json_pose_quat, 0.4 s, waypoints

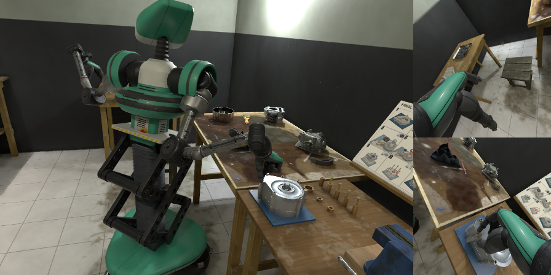R -37 -546 102, 3 0 -100, 97 -24 3, 5, tips 11 33 124, 21 60 125, 6 45 70, -10 41 62, -21 41 55. L 241 677 226, 0 0 -100, -100 0 0, 96, tips 15 12 123, 21 -106 124, 4 -106 125, -13 -107 122, -28 -104 102. Base. Camera -838 -746 581, 81 44 -39, 50 -86 6
{"right": {"position": [-0.037, -0.546, 0.102], "rotation": [0.008, 0.787, 0.617, 0.011], "gripper": 0.005, "thumb": [0.011, 0.033, 0.124], "index": [0.021, 0.060, 0.125], "middle": [0.006, 0.045, 0.070], "ring": [-0.010, 0.041, 0.062], "little": [-0.021, 0.041, 0.055]}, "left": {"position": [0.241, 0.677, 0.226], "rotation": [0.001, -0.708, 0.707, -0.002], "gripper": 0.096, "thumb": [0.015, 0.012, 0.123], "index": [0.021, -0.106, 0.124], "middle": [0.004, -0.106, 0.125], "ring": [-0.013, -0.107, 0.122], "little": [-0.028, -0.104, 0.102]}, "base": [0.000, 0.000, 0.000]}

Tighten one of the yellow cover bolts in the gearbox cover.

{"right": {"gripper": 0.000, "thumb": [0.011, 0.045, 0.123], "index": [0.022, 0.049, 0.123], "middle": [0.006, 0.045, 0.069]}, "left": {"position": [0.240, 0.677, 0.227], "rotation": [0.000, -0.707, 0.707, 0.000]}, "base": [0.001, 0.000, 0.000]}
